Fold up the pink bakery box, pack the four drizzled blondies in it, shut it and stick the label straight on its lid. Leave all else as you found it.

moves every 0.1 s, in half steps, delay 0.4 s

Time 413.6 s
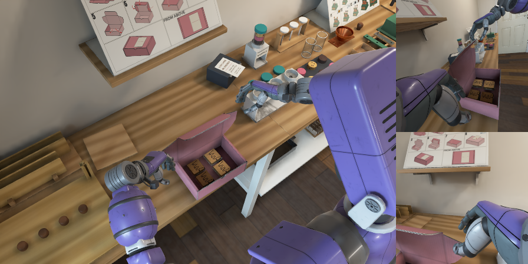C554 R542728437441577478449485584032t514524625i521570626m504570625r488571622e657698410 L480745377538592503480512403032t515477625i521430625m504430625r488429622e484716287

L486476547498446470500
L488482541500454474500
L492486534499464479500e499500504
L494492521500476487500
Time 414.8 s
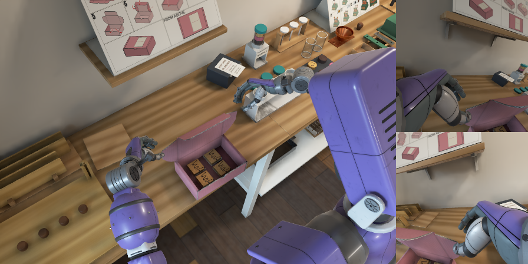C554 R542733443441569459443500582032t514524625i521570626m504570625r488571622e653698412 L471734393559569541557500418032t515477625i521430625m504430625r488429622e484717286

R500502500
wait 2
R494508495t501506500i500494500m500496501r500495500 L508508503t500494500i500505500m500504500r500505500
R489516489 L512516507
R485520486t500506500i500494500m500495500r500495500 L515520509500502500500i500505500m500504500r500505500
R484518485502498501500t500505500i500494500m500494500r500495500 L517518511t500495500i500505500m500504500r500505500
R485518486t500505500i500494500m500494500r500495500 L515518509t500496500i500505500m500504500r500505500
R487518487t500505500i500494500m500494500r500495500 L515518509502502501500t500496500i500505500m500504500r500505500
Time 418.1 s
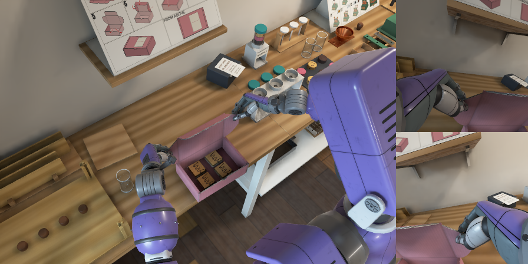C554 R537742434433569474464500593000t516541624i520552625m505552625r488551622e652707408 L480742395548569553574500433000t516458624i521447626m504447624r487449621e490725281

R495502481492540501500 L518502499499460492500
R494502478492540501500t505538478m500491495r501493496 L521502499499460492500
R493504479492540501500 L521504499499460492500
R492504481492540501500e442532483 L522504502499460492500
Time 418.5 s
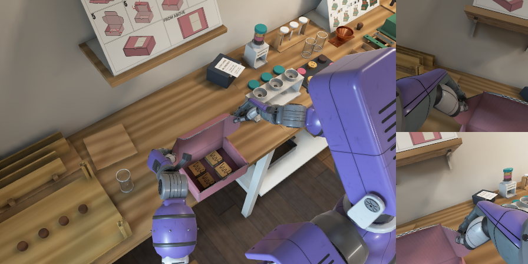C554 R538741432428569493493503600000t516540624i520552625m505552625r488551622e649716404 L482741394533569564590497457000t516459624i521447626m504447624r487449621e498732281

R490504480490540503500e438528482 L522504504500460490500
R489504481489538504500 L521504506501460488500
R486504482488538506500 L519504507503462487500
R483502482488538509500 L520502510504462485500e535508550
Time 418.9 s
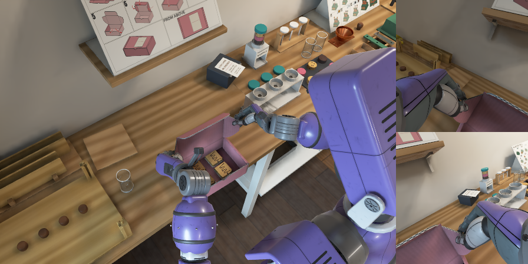C554 R537741429428568511522508597000t515540624i520552625m504552625r488551622e639725400 L485741393516568571599492485000t516459624i521447626m504447624r487449621e507740287

R483504482490538510500m500492496r501494497 L520504510505462486500e526502545
R493510477496532512500 L523510500511468493500t504461477m501509495
R503518467505524516500e486532456 L530518488518476499500
R515530458518514519500e522546439 L532530474525486507500
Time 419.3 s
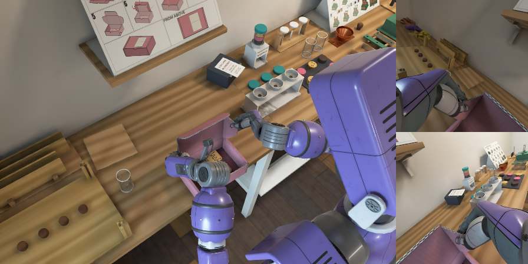C554 R535741425431567526547515587000t515540624i520552625m504552625r488551621e627730396 L489741393500567574598486513000t515459624i521448625m504447624r487448621e518744296

R523542454526504522500e550552422 L533542464531494516500
R524552456528498522500e568548416 L532552462533502520500
R522560462528496522500e566540417 L528558466533504520500r502508496
R517562468528498522500e556528424 L524562473529504518500
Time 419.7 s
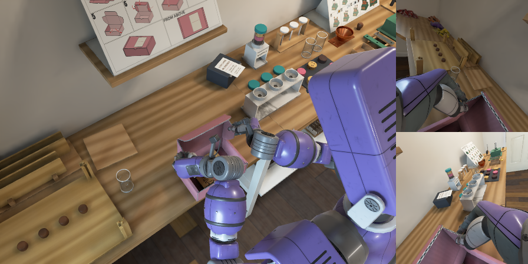C554 R535742422433561542565521573000t515539624i520551625m504553625r487552622e619736389 L493742393485562577592479534000t515460624i521448625m504447624r487448621e524746299

R512560474524498518500e541518438 L520558480525504514500
R504540485513496510500e521508463 L513538493514504508500
Lt506460477m501510495r501506497
hold
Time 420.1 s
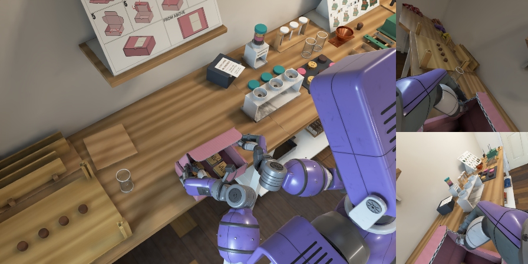C554 R540749413426539554563515576000t514539624i521551625m504553625r487553622e631745373 L498750385475539589593486533000t515460624i521448625m504446625r487448622e531749280

hold
Rt505530485i499483491m501492496r501495498
Rt501511497i500494498m500497499r500498499
Rt500499500i500501500m500501500r500501500
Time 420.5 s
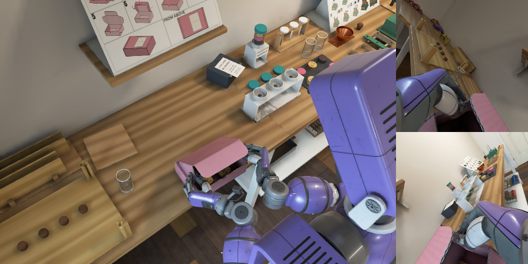C554 R542756410423525558562510578000t514539624i521551625m503554626r488552622e636748364 L501756382473525593595490530000t514460624i521448625m504446625r488448621e534749272

Rt500499500i500501500m500502500r500502500 L504506505
R497506500498498499500t500499500i500502500m500502500r500503500
R497504500t500498500i500501500m500502500r500503500
Rt500495500i500506500m500506500r500508500
Rt500490499i500514499m500512499r500512500
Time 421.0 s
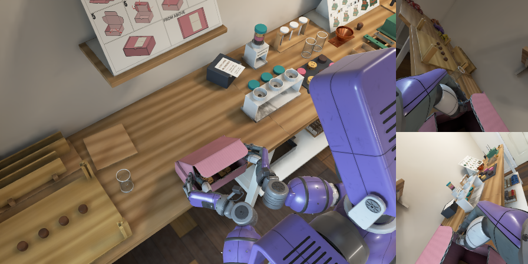C554 R542756410422525558562511578000t515538625i521552625m503554626r488551621e636748364 L501756382473525593595489530000t514460624i521448625m504446625r488448621e534749272

Rt500486500i500519499m501517499r500517500
Rt500483500i500521499m501518499r500518500 Lt507460477
Rt500482500i500517500m500517500r500513501
Rt500485500i500512500m500512500r500514500
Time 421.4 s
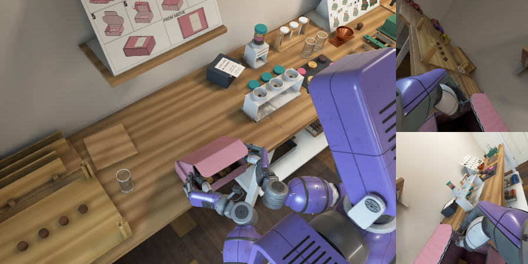C554 R542757410422526557561511578007t515536625i521556626m503558626r488556621e636748364 L501756382473525593595489530000t514460624i521448625m504446625r488448621e534749272

Rr500510500
Ri500502500
hold
hold
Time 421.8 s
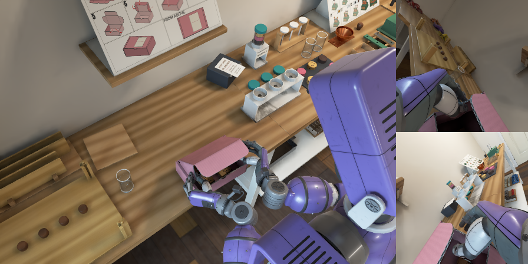C554 R541757410422526557561511578047t515518625i521580625m504578625r488576622e636748364 L501756382473525593595489530000t514460624i521448625m504446625r488448621e534749272

R504500498
R527494488
R553486478500498497500
R562478479499492492500 L503506502498502499500t508460477i497525486
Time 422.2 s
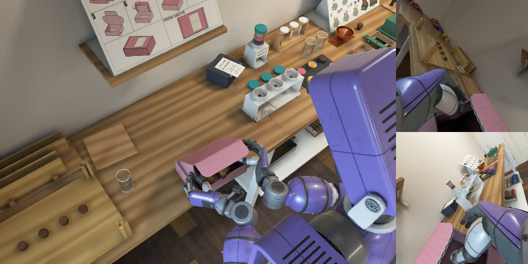C554 R541757410422526557561511578062t515508625i521585625m504585625r487586622e636748364 L501756382473525593595489530000t514460624i521448625m504446625r488448621e534749272

R557472486496482482500e573472526
R544466499493470469500e571456555
R529462508492460458500e561442575
R518464516490454454500e548434585
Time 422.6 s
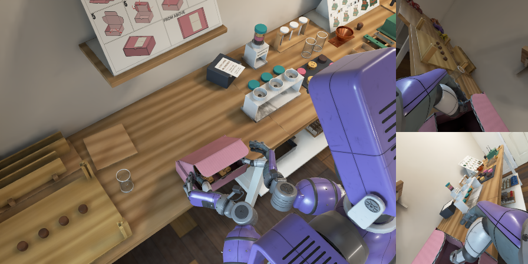C554 R549755407422527556560510579062t515508625i521585625m504585625r487586622e642747363 L501756382473525593595489530000t514460624i521448625m504446625r488448621e534749272

R513470520488454453500e537426589 L499508502
R508474526489452451500e522422590
R500474530491452453500e508420585
R491470515489452451500
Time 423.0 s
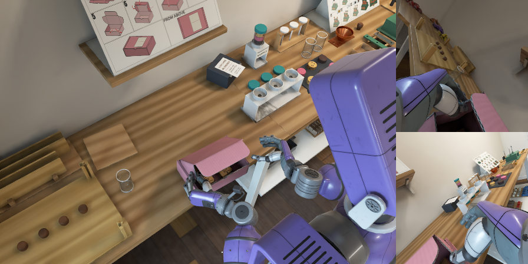C554 R557748406420549535541502591062t515508625i521585625m504585625r487586622e656738374 L501756382474525593595490530000t515460624i522449625m504446625r488448621e535749272

R479460494488454453500
R457466477488454453500
R435476470489452451500
R420484473489452451500
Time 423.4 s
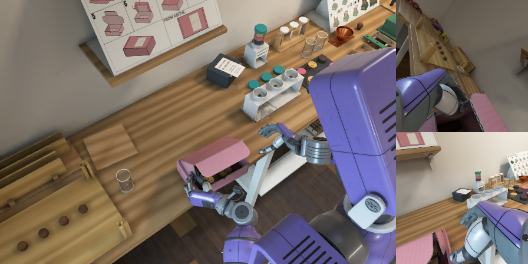C554 R559743410436577505507500600062t515508625i521585625m504585625r487586622e662722392 L501756382474525593595489530000t515460624i522449625m504446625r488448621e534749272

R411488482489452451500
R411490484490454454500e352460527
R417492484490456457500e370438524
R433500489493466467500e402436515
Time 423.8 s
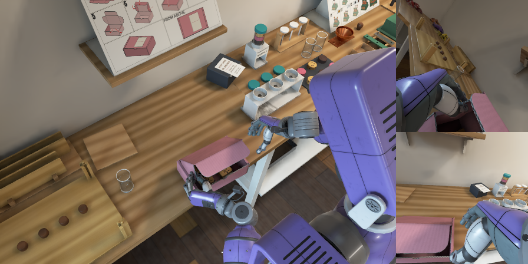C554 R550737405469593481475511596062t515508625i521585625m504585625r487586622e644717405 L501756382474525593595489530000t515460624i522449625m504447625r488449621e534749272

R449510494497478478500e432452506
R466522494499488489500e460480497
R476528494498494496500
R482532497 Lt509460477m500509496
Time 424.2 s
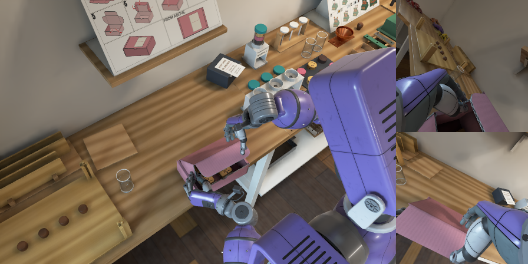C554 R533736401510595470452530582062t515508625i521585625m504585625r487586622e613709411 L501756382474525593595489530000t515460624i522449625m504447625r488449621e535749272

R487532497
R493518499
R497508500
Rm500500501
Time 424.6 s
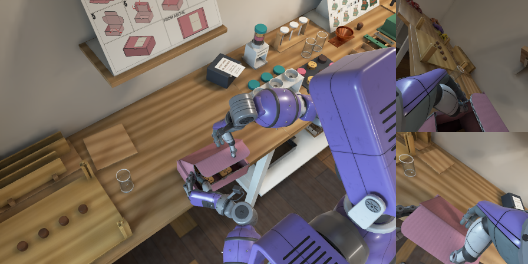C554 R527740399520593470448536577062t515508625i521585625m504585625r487586622e602703411 L501756382474525593595489530000t515460624i522449625m504446625r488448621e534749272

Rt501501500
Lt507468484i498519490m501507496r500504498
Lt502489497i499507498m500502499r500501499
Lt500501500i500499500m500499500r500499500
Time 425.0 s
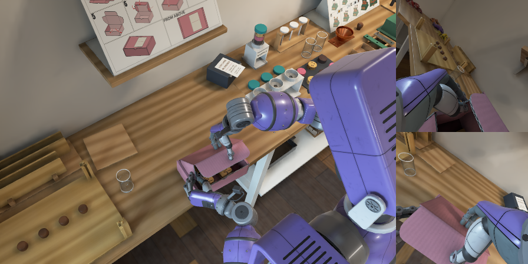C554 R525743399520593470448536577063t514508624i521585625m504585625r487586622e601704410 L501756382474525593595489530000t515460624i522449625m504446625r488448621e534749272

R501502498t501502500 Lt500501500i501499500r500498500
Rt500501500 Lt500501499i500498499m500498500r500497501
Rm500501500 Lt500501500i500498500m500497500r500497500
Lt500505499i500494500m500494500r500494500
Lt500510499i500488500m500489500r500491500
Lt500514499i500484500m500486500r500486501
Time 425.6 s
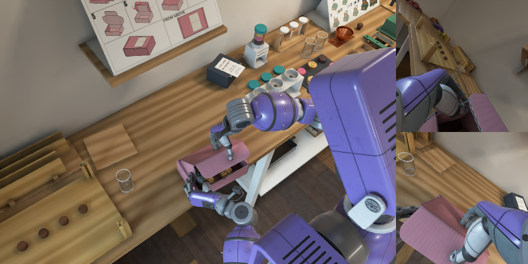C554 R525744399520593470448536578062t515508624i521585625m504585625r487586622e601705410 L501757382474525593595489529002t515463625i522447625m504445625r488447621e534749272

Rm500499500 Lt500516500i500483500m500484500r500483501
Lt500515500i500485500m500486500
Lr500488500
Lt500505500m500496500
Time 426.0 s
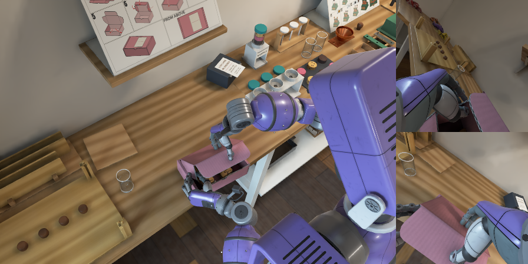C554 R525744399520593470448536578063t515508624i521585625m504586625r487586622e602705410 L501757383474526593595489529016t515469624i522438625m504437625r488440621e534749272

hold
L501500496
L502494468
L501486443497502500500i499500500
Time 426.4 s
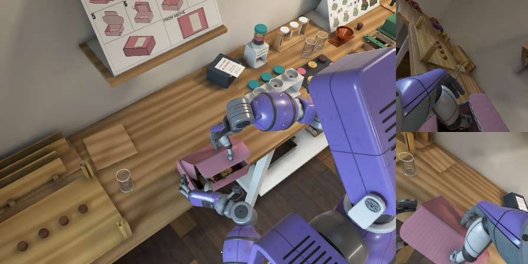C554 R525744399520593470448536577062t515508624i521585625m504586625r487586622e602705410 L501757383474526593595489529049t515485624i522421625m504421625r488423622e534749272

L496484439491508505500
L491484450482514514500e455472440
Rt499500500 L482486471470524525500e429464455
L476490489461532531500e414458471
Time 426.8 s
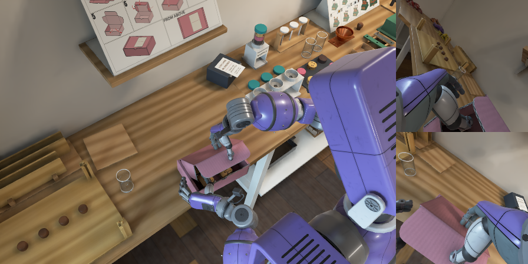C554 R525744399520593470448536577062t515508624i521585625m504585625r487586622e601705410 L501756378475526593595489529051t515486624i522421625m504420625r488420622e534749269

L471490498457536535500e409450480
L471490498455538536500e407444486
L471490498455536536500e411438492
R501504498502500501500 L473490499455536536500
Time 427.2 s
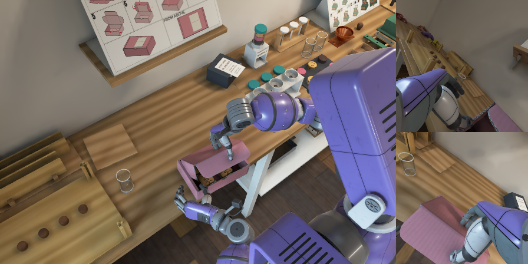C554 R525744399520593470448536578062t515508624i521585625m504586625r487586622e601705410 L499753369483539590599506516051t515486624i521421625m504420625r488420622e525743257

R508508493509502505500 L473488499455538536500
R515516487515506509500t501500500 L476492499455538536500
R517516485519506512500 L477490500456536534500
R515518484517504511500 L476490502456536534500
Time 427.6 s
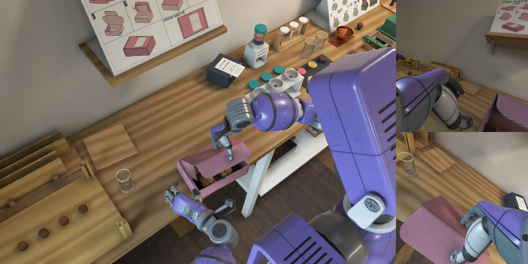C554 R525744399520594470448535578063t514508624i521585625m504585625r487586622e601705410 L493752368492564577593532483051t515486624i521421625m504420625r488420622e506731254

R511520486515502509500 L476492502456538534500
R509520489515500509500 L475494506457540535500
R510520490515500509500 L478498521464546533500
R509518489514500508500 L482504539474554528500
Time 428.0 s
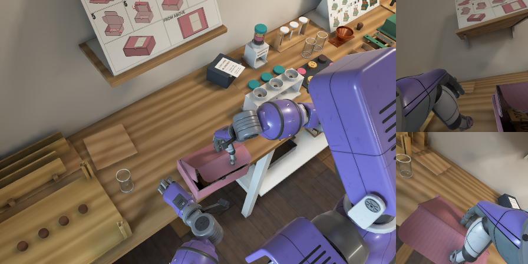C554 R527746397512597481448523582063t515508624i521585625m504586625r487586622e605707410 L488751367490584554574542447051t515486624i521421625m504420625r488420622e492718255

Rt499500500 L483508555480560523500
R501504498502500501500m500498500 L484510561484562521500e468464554
R500502500 L484510566485564519500e467456566
L485508565487564517500
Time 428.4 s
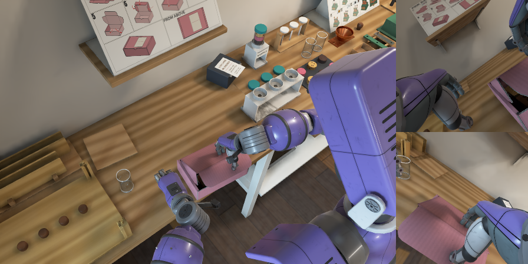C554 R529750395505600492447509585063t516508624i521585625m504586625r487586622e608710409 L483751370482593533541538417051t515486624i521421625m504420625r488420622e484708259

L488506559489558514500
Rm500498500 L486506550489550514500
L486506547489546514500
Rm500497500 L490508553489548514500
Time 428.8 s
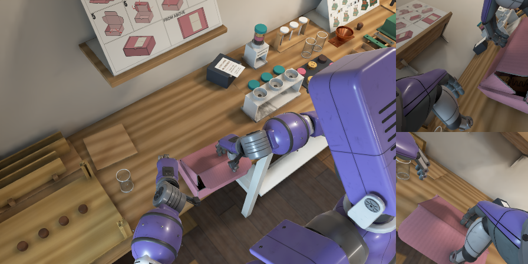C554 R529751394504600494447507585063t515508624i521585625m504586625r487586622e609711409 L479753383482594530494529405051t515486624i521421625m504420625r488420622e477701271

L496510555489550514500
Rt499501500 L521520567490552513500
L550536579490550513500
L568546583490544513500
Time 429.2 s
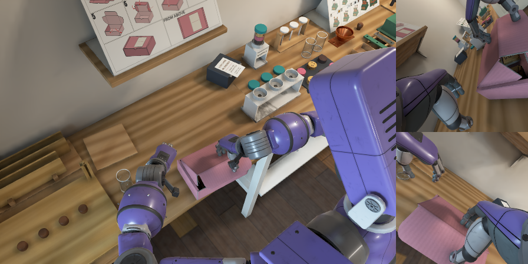C554 R529751394504600494447507585063t515508624i521585625m504586625r487586622e609711409 L476755394483594528457518412051t515486624i521421625m504420625r488420622e473691287

L571546575493536512500
L558538555495526509500
Rm500497499 L544530534498518506500e538508555
L527524514498508503500e519504525
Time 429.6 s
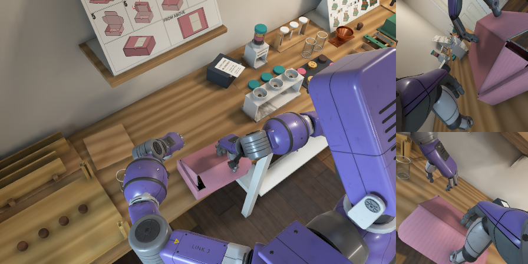C554 R529751394504600494447507585063t515508624i521585625m504586625r487586622e609711409 L483760409484595527426507433051t515486624i521421625m504420625r488420622e479697308

L519522502
L518522493
L515518494502500501500
Rm501498500 L511514493
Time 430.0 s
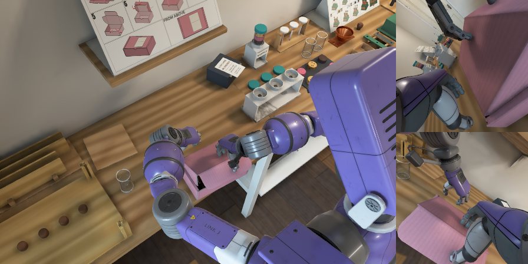C554 R529751395504600494447507585062t515508624i521585625m504585625r487586622e609711409 L494768419484595527415501447051t515486624i521421625m504420625r488420622e490701326

L505508496
Rt501500500m500499501
Rm500499501
hold
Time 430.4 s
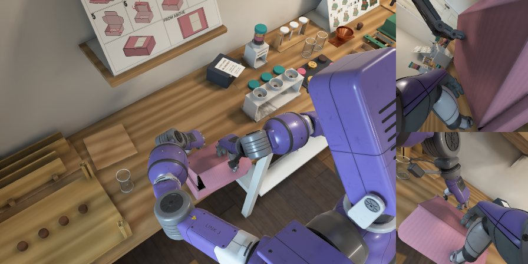C554 R529751394504600494447507585062t514508624i521585625m504585625r487586622e609712409 L498772418483595526415500447051t515486624i521421625m504420625r488420622e491703327

hold
R499506502505502504500 L506500499500502500500
R499508504511502506500m500500501 L510500497500504500500
R499510504512502507500
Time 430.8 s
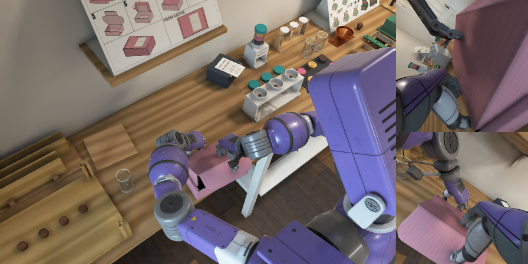C554 R529751395504600494447507585062t515508624i521585625m504584625r487586622e609711409 L498773418483595527415500447051t515486624i521421625m504420625r488420622e491703326

R498510506514502508500t500501500
R497510508514502508500m500501499e503502500 L501500498i501500500
R495512509512502507500e503500500
R492516514511500506500t500503500
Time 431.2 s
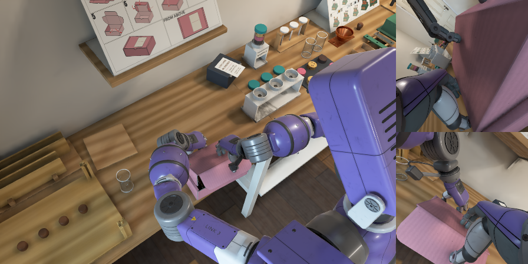C554 R529752395501600499448501585063t515507624i521585625m504584626r487586622e609712409 L499773418484595527414500448050t515486624i520421625m504420625r488420622e491703326

R491518518508500506500t500504500
R488518521502500501500t500505500 Li502499501
R487518523498500499500t500506500
R493516515502502501500t500508500
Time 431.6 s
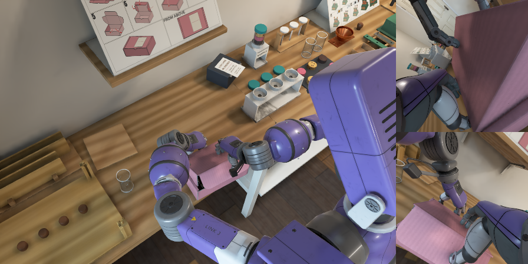C554 R528754397495600508449491586065t515505624i521585625m504585625r487586622e609713408 L499773418484595527414500448050t515486624i520421625m504420625r488420622e491703326

R500516503508500506500t500509500
R504516495514500508500t500510501
R506516492514500508500t500510501
R508516486512500507500t500510501
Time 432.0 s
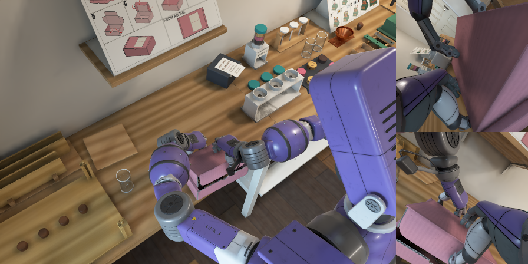C554 R526757401495599509449489585067t515504624i521585625m504585625r487586622e610713408 L499773418484595527414500448051t515486624i521420626m504420625r488420622e491703326

R509516485511500506500 Li501501499
R506512489
R504508495i500498501m499496500
Rt501504500i500496501m500498500r500496500
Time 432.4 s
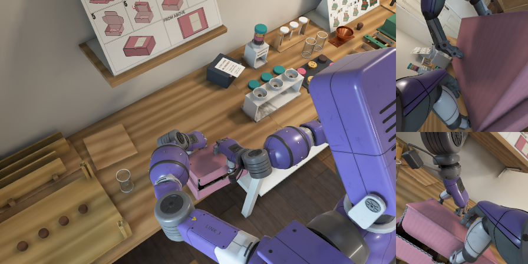C554 R526760399489598517450480584064t515508624i521585625m504587625r487586622e611716406 L499773418484595527415500448051t515486624i521420626m504420625r488420622e491703326

Rt501507499i500493500m500497500 Li501499500
Rt501505500i500495500r500497500
R503502500494502495500t500502500i500499500m500499500r500501500
R501500498488502493500t500500501i500501500m500501500r500503500e497490508
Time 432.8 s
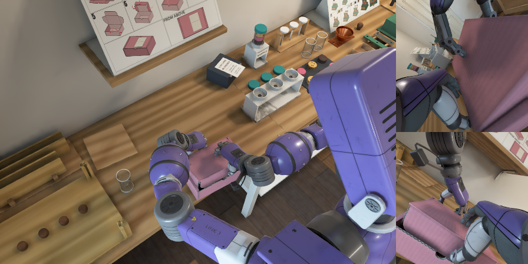C554 R527761398487597521450475583064t515509625i521587625m504589625r487586622e612718405 L499773418484595527414500448050t515486624i521422625m504420625r488420622e491703326

R500500500485500491500i500502500r500504500
R502500501485500491500t500502500
R502500501485500491500i500497500m500499500r500499500 Li500499501
R502500501485500491500t501506499i500494500m500496500r500497500
